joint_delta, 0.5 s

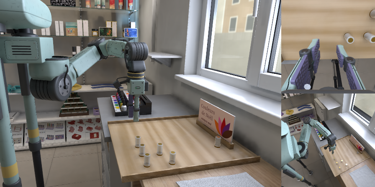R joints -63 109 72 135 -116 -89 -75, 533 -51 114, 0 1 -100, 0 -100 -1, 35. Torso joints 610. Base. Camera 390 -801 402, 21 95 -25, 98 -21 2

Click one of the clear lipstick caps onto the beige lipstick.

R619491564494550538404500 B500500500
